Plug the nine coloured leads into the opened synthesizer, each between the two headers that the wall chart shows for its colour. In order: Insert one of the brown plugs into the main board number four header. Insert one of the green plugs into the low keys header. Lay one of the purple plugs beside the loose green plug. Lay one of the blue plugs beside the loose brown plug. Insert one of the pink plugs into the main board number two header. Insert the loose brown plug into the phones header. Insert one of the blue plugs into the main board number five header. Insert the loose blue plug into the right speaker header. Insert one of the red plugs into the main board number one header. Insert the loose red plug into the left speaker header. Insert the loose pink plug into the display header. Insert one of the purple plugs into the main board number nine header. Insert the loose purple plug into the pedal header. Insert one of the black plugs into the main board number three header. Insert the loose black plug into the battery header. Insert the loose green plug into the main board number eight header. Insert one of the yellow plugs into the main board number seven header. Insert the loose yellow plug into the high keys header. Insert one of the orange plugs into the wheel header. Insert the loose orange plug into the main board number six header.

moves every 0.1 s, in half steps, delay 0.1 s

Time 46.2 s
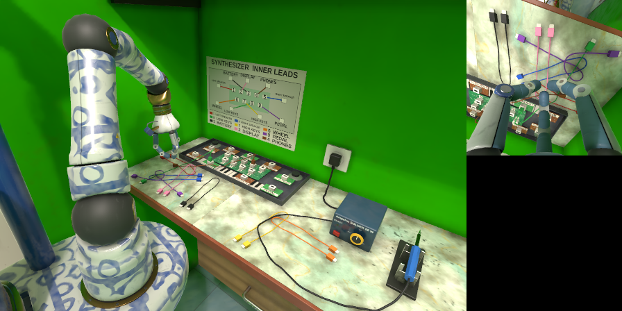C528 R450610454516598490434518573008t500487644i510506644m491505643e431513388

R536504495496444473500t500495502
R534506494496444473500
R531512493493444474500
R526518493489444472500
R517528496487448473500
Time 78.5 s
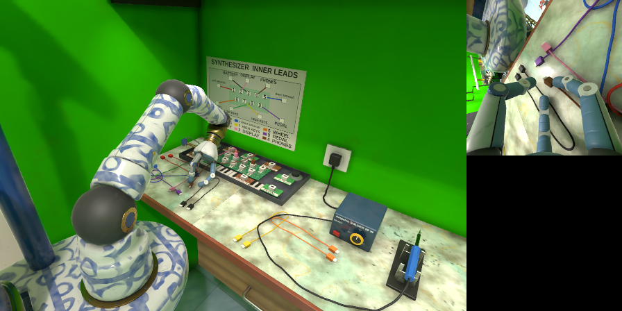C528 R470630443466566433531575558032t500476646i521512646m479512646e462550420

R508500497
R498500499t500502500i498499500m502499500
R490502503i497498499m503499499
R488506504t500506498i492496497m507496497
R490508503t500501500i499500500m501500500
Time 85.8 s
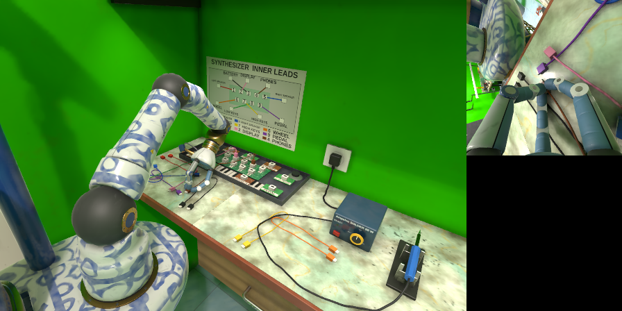C528 R467633436460566436534575556004t500495642i512502644m488502644e461545418

Rt500504498i484496492
Rm516496493
hold
R500492500503500499500t500505498i483495491m517495491
R500478500506500496500m518495491
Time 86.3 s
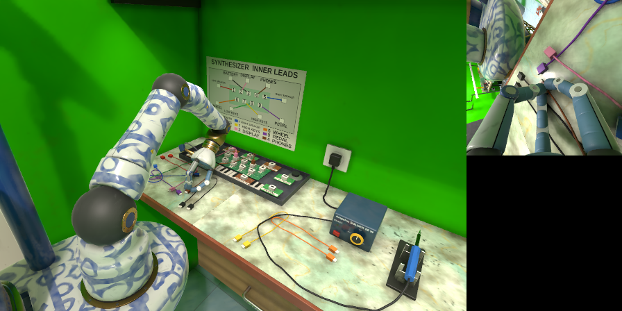C528 R467633436460566436534575556004t500495642i512502644m488502644e461545418

R503456499510502491500i482495491
R506430500516502487500
R522418509524502482500i482495490
R551420524533502476500m518495490
R576434536537502471500
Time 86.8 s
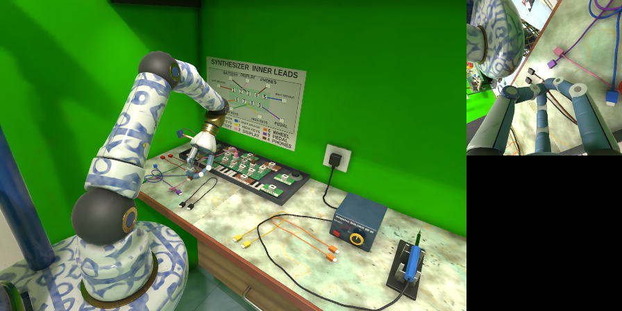C528 R470618438469580448544560567004t500496642i512502645m488502645e457531409

R595450543539502470500
R603464549539502470500
R611472551539504472500
R613478552539504472500
R615482553539504470500
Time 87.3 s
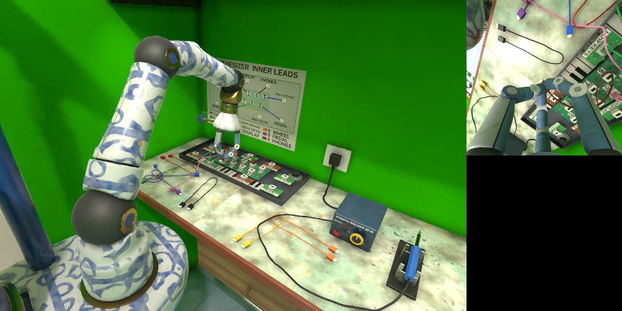C528 R498607452491598481557521580004t500496642i512502645m488502645e459523399

R613484552539502470500
R613484552539502470500
R613486552541502471500e519502496
R613492552541504471500
R600514547541504471500
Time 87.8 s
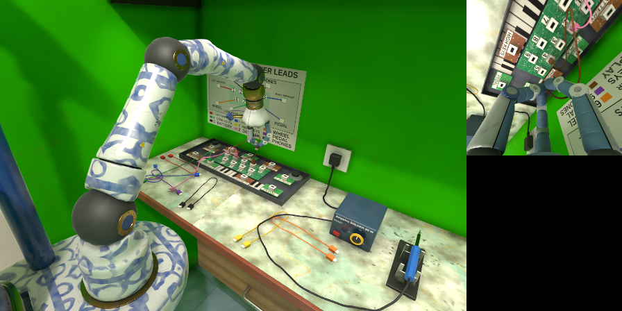C528 R529603466517597516558477578004t500496642i512502645m488502645e465523397

R569550531541502473500
R541576516537502478500
R515578506529502481500
R503568499520502486500
R497548497512502492500
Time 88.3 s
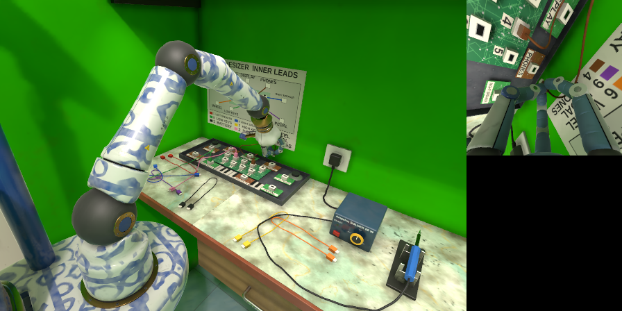C528 R543617473536583543552444565004t500496642i512502645m488502645e471524396

R499528497508500497500
R498514499503500497500
hold
R497500501
hold
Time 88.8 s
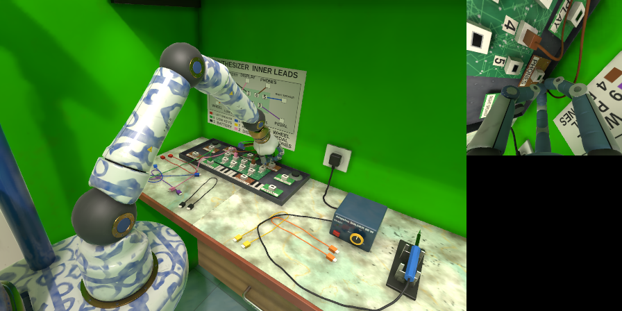C528 R543622473539580547550439562004t500496642i512502645m488502645e473525395

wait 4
R496504500498498499500
R494508500496498499500
R497508501
R502508501
R504508501
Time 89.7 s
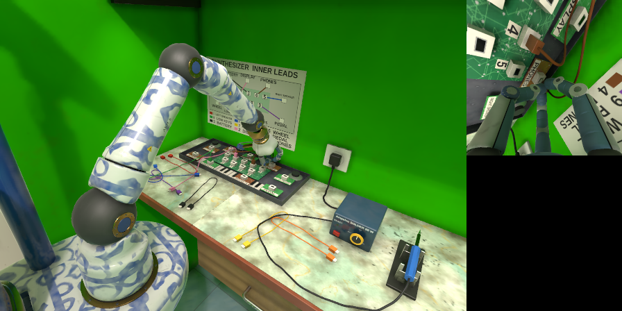C528 R542623473539580546549440563004t500496642i512502645m488502645e473526396

R502510501
R500512500
R500514500
hold
R500510500497500501500
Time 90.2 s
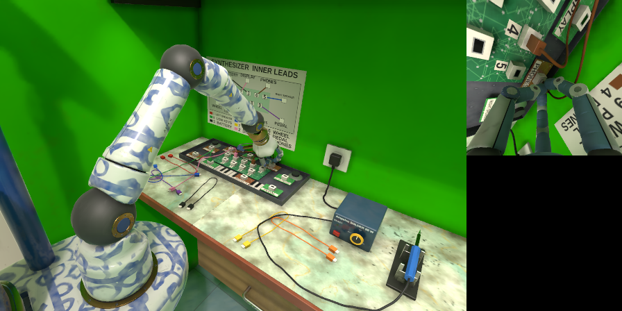C528 R542624473539580546549440563003t500496642i512502645m488502645e473526397

hold
hold
R502514501t500505497i479494488m520493488
R501520503t500507496i478493486m522492486
Ri477492486
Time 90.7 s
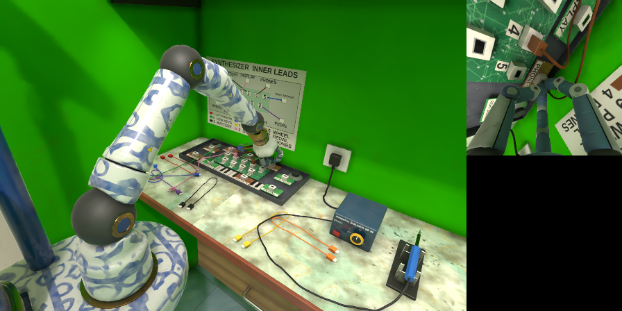C528 R542625473539580546549440563003t500497641i512502645m488502645e473527397

hold
R502512501
hold
R502510501t500505497i482494490m517493490
R502506501t500501499i494498497m506498497
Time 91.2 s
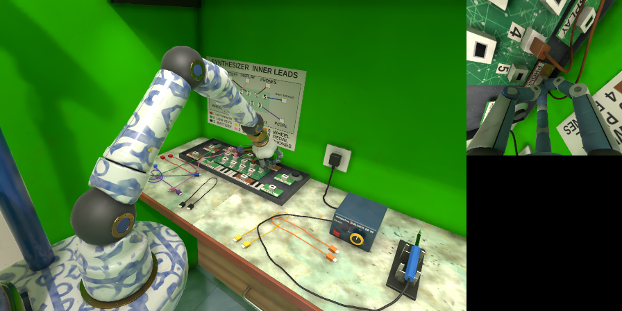C528 R542626473539580546549440563002t500497641i512502645m488502644e474527397

R502500501500500500500t500499500i501500500m499500500
Rt500498500i501500500m499500500
Rt500498500i501501500m499501500
R500500500t500497500i501502500m499501500
R500500500t500492501i503504500m496504500
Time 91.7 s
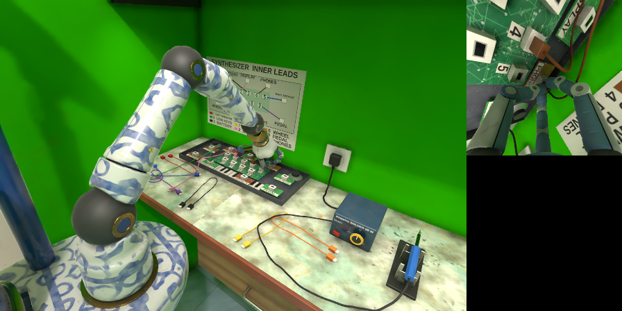C528 R542626473539580545549440563007t500495641i515502645m486503645e473527397

Rt500489504i504507501m496505501
Rt500490504i503506501m497505501
Rt500493503i501504501m499504501
R499498497t500496502m500502501
R493490491m500502501
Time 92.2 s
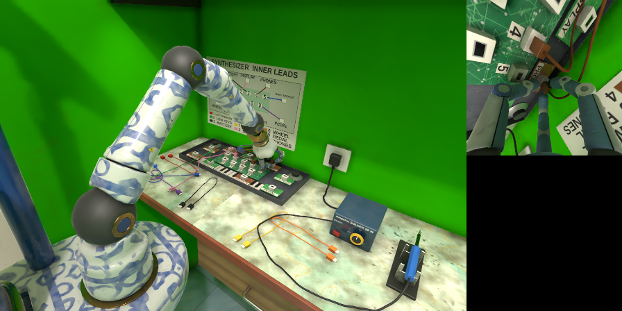C528 R542626473539580545549440563023t500482645i518510646m483509646e473527397

R488480482t500498501m500501501
R487472472
R493464467501500503500
R498454478503506508500
R498444493507514516500
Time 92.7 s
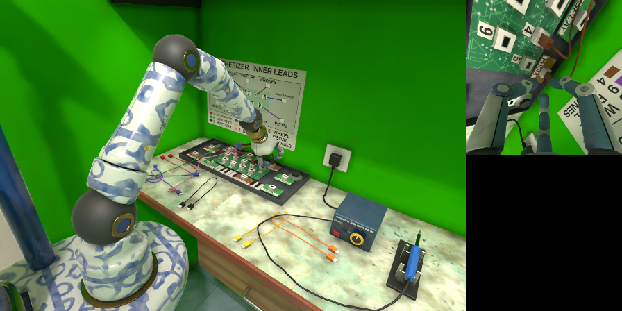C528 R540619467538580546550440562025t500480647i518510646m483510647e471521391

R491430501510522523500
R477422498514530531500
R449434499515536538500
R419460499514538542500
R396482498514540542500
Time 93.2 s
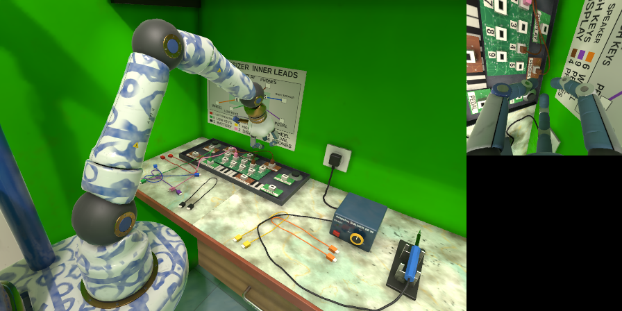C528 R532602467529583547578451539025t500480647i518510646m483510647e464514385

R384496496512540541500
R379506496510538540500
R377512497510538540500
R377516495508536540500
R377514495508536540500t500502500i498499500m501499500
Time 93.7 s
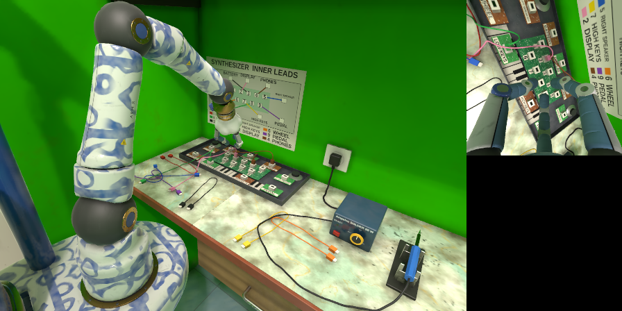C528 R500602466515586549598483501025t500480647i518510646m483510647e451508378

R377514495506536539500t500503499i497499499m504497498
R377514495504536540500t500509496i490494495m511493494
R379514496504536540500t500501499i499499499m502499499
R379514496502536539500t500505499i494497498m506497498
R377514495501536541500t500496502i504503503m495504503
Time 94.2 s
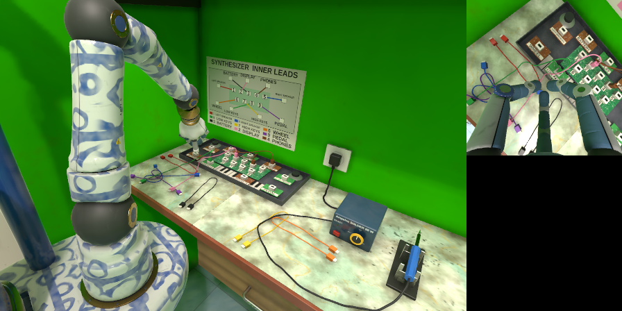C528 R466606465501586552593519467012t500485645i512507644m489506644e443505371

R379514496501538541500
R384520496500538543500
R392524497500538545500t500498501i502501501m497501501
R413532497498538544500
R439540496497536542500e500510528
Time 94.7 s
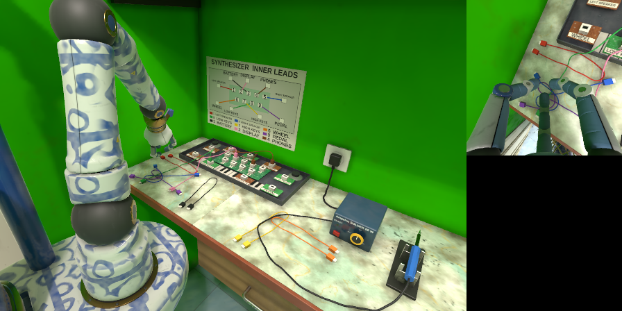C528 R435612464487583554561550439020t500482646i515509646m485509646e439505370

R470540499495528535500e507512533
R491536501495522528500
R500526500498516521500
R502516501499510513500
R502508501
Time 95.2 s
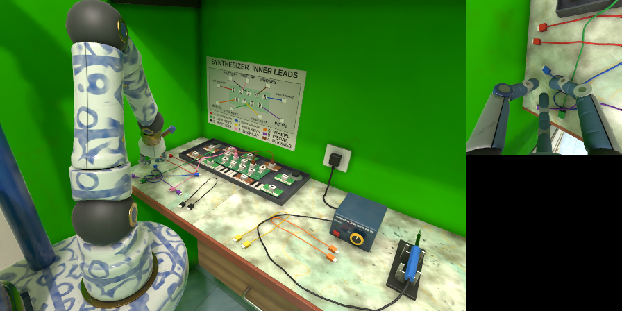C528 R428621464478580556532560427021t500481647i516509646m484509646e440507377

hold
R501500498
hold
hold
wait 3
R498506510
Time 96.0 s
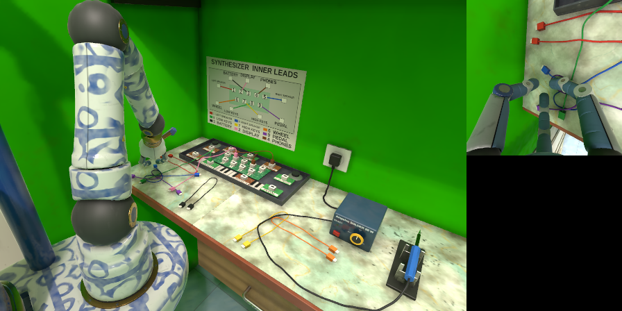C528 R428621464477580556530560426021t500481647i516509646m484509646e440508379

R498512523
R496520533502500501500
R494524536
R493524534
R494524526502500501500
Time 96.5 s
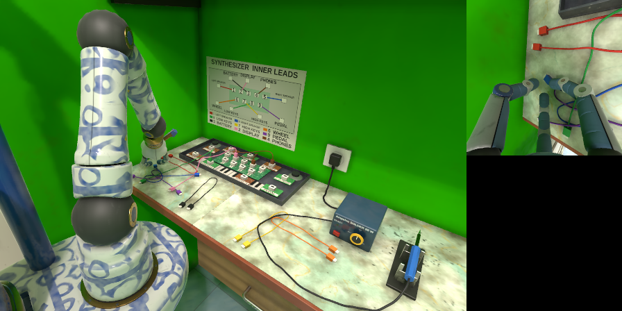C528 R427626471477579556530561427021t500481647i516509646m484509646e439511386

R495520518
R498516510
R500512504
R500510500
R500508500
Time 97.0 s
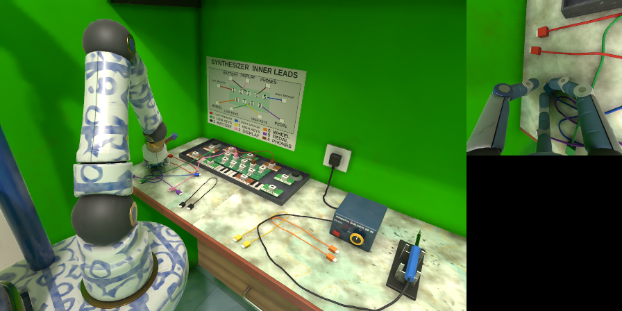C528 R427631475477579557530562427021t500481647i516509646m484509646e438515392

R500506500
hold
hold
R501504498502504501500t500503500i498500501m502500501
R503506497504506501500t500505500i496498501m504499501
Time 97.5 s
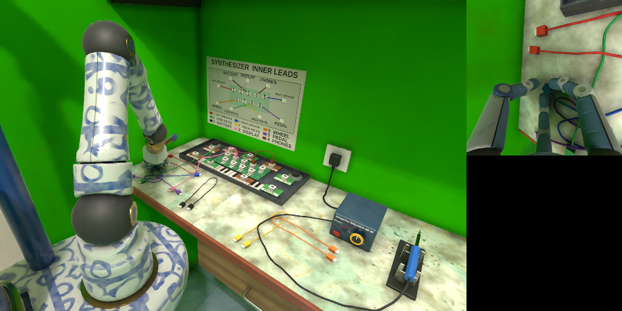C528 R427632475477579557530562427020t500481647i515508646m484508646e437516393

R503506497t500505500m504499501
R503508499i498501500m501501500
Rt500503498i495500497m505500497
Rt500507496i489497494m511497494
Rt500511494i484494491m517494491
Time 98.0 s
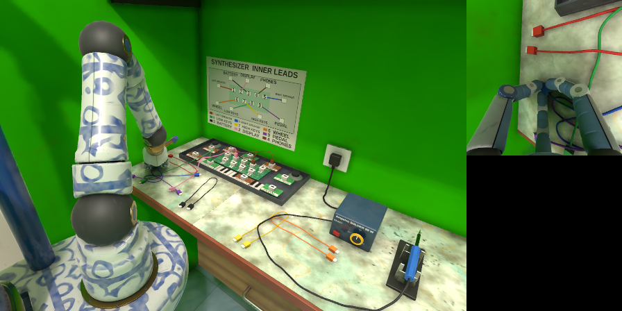C528 R427633474478577559528563428010t500488646i513504645m486504645e435516394

Rt500509495i483494491m517494491
Rm517495491
Rt500506497
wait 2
R500490500501496496500t500506496i482495490m518495490
R500476500502490488500
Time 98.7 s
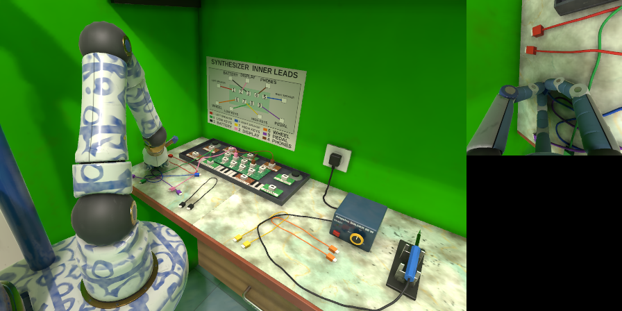C528 R427633474478578559528563428006t500492644i512503645m487503645e435516394

R501460498502482477500
R507450494503476469500m519495490
R531450480504470463500t500505498
R558458462503466458500i481495489
R579474445503464458500
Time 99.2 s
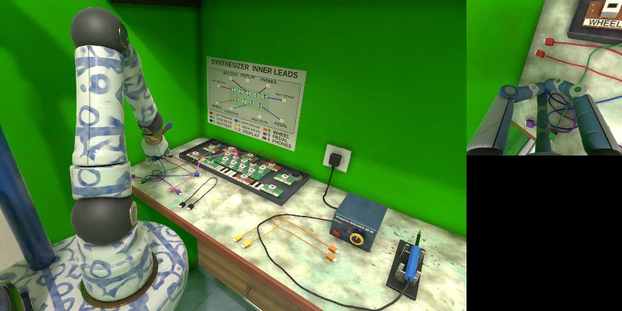C528 R432622471486581558558554439005t500493643i512503645m487503645e438510384

R592490433501466460500
R598500431500468461500t500504497m519495489
R600504429497468463500
R601504428497470464500m520495489
R600504429497470464500t500504498
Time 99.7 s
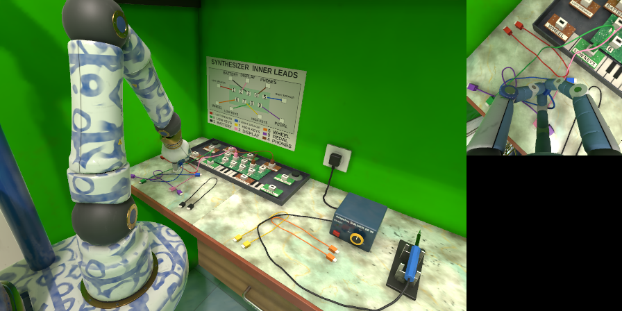C528 R458619453498583556589527463005t500493643i512503645m487503645e443505370

R601504432495470464500
R603502439493468463500
R609498461492466460500t500507496i482493490m518494490
R617492485491464458500
R616488515488464459500
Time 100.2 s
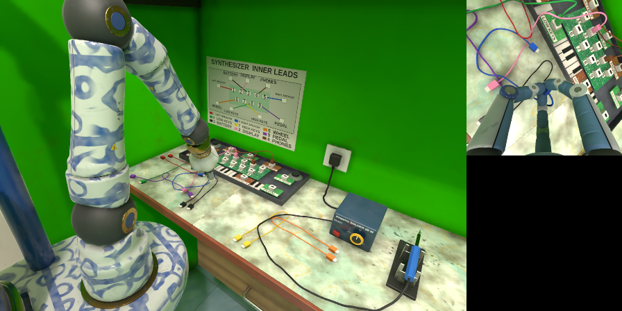C528 R486619439511584553599492492005t500493643i512503645m487503645e448503363

R610482538489464461500
R604480557489466461500e516520564
R598480568489468461500
R595484575489468461500
R591490576487466461500
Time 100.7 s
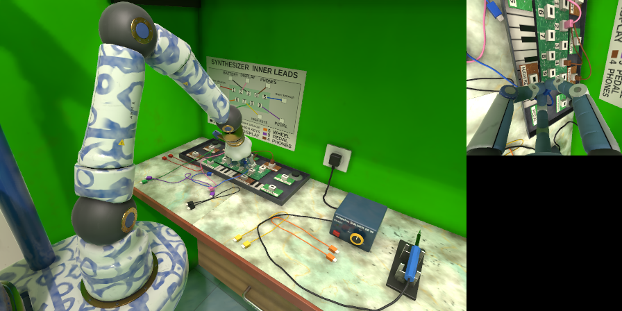C528 R515615451524584549587460527005t500493643i512503645m487503645e453508378

R574508563485466460500
R554524549487466461500
R531534531489472468500
R514536518490478475500
R504528512494484483500
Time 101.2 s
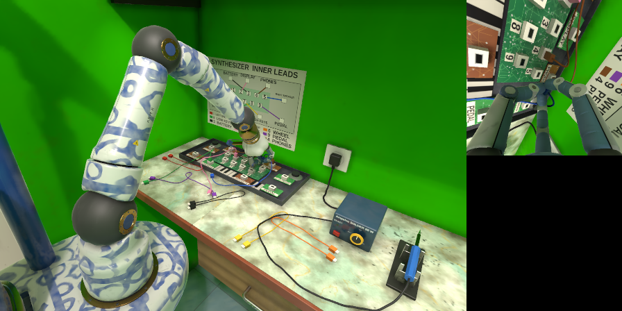C528 R532620464536581547559441556005t500493643i512503645m487503645e461517392

R502518505496490488500
R499510502
hold
hold
hold
hold
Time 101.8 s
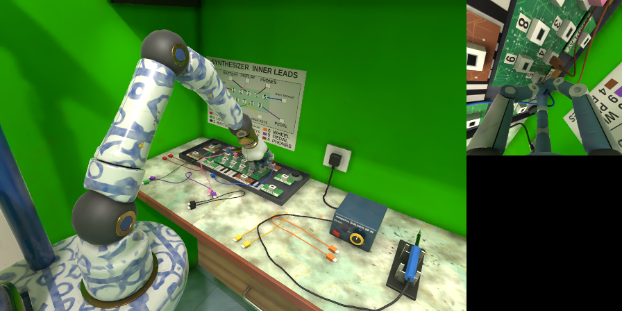C528 R532623465539579547550439561005t500493643i512503645m487503645e465519392

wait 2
R497504503499500504500
R494506504495500507500
R499506504
R502506501
R504508500500502500500
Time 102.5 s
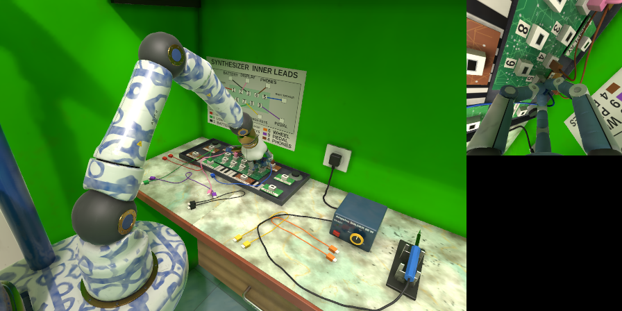C528 R531624466536581546552442562005t500493643i512503645m487503645e463520395

R500508500t500506497
R500510500
R502512501
hold
hold
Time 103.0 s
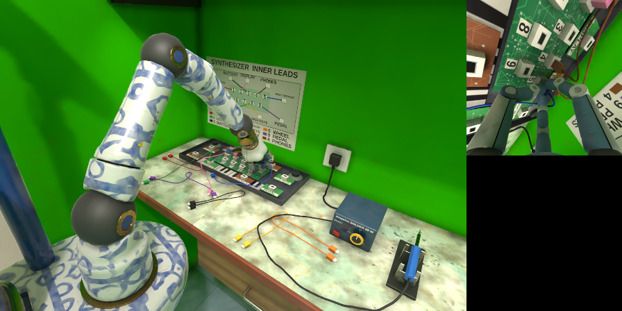C528 R532625466537581546552441562004t500495642i511503645m487503645e464521395

hold
R499514502t500508496i478491487m522491487
R499520502t500509495i478490485m523491486
Ri477490485
Rm523490486
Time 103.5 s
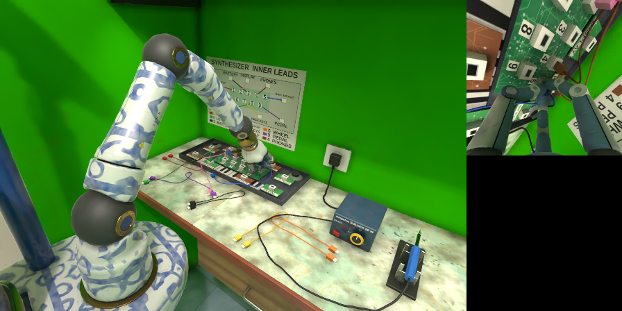C528 R532627466537581546552441562004t500496642i511503645m488504645e465521395

R501510503
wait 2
R501504503t500504498i483493490m518493490
R500500500500500500500t500494503i494500498m507500498
Rt500485504i505506501m496506501
Rt500484504i506507501m495507501
